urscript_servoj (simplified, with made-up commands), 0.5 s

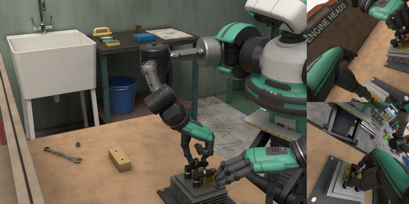R joints 100 26 -92 84 127 -92 -97, 429 -24 915, 0 1 -100, -91 42 1, 10, tips 15 29 124, 15 65 125, 6 44 74, -10 40 66, -22 39 60. L joints 28 35 3 119 72 -81 -25, 503 189 965, 24 -25 -94, -57 75 -35, 96, tips 15 12 123, 21 -106 124, 4 -106 125, -13 -107 122, -28 -104 102. Torso joints 206. Base. Camera 1060 577 1441, -58 -72 -38, -78 63 -2
right: servoj([1.7386, 0.4492, -1.5998, 1.4725, 2.2212, -1.6083, -1.6851])
right: rq_move(228)
right: set_thumb([0.015, 0.029, 0.124])
right: set_index([0.015, 0.065, 0.125])
right: set_middle([0.006, 0.044, 0.074])
right: set_ring([-0.010, 0.040, 0.066])
right: set_little([-0.022, 0.039, 0.060])
left: servoj([0.4922, 0.6117, 0.0523, 2.0838, 1.2623, -1.4097, -0.4365])
left: rq_move(0)
left: set_thumb([0.015, 0.012, 0.123])
left: set_index([0.021, -0.106, 0.124])
left: set_middle([0.004, -0.106, 0.125])
left: set_ring([-0.013, -0.107, 0.122])
left: set_little([-0.028, -0.104, 0.102])
set_torso([0.206])
set_base([0.000, 0.000, 0.0000])

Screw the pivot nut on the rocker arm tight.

right: servoj([1.7480, 0.4546, -1.6050, 1.4833, 2.2168, -1.5924, -1.6505])
right: rq_move(234)
right: set_thumb([0.015, 0.028, 0.124])
right: set_index([0.015, 0.058, 0.125])
right: set_middle([0.006, 0.043, 0.073])
right: set_little([-0.021, 0.039, 0.060])
left: servoj([0.4945, 0.6116, 0.0520, 2.0850, 1.2627, -1.4108, -0.4342])
set_base([0.000, 0.000, -0.0003])
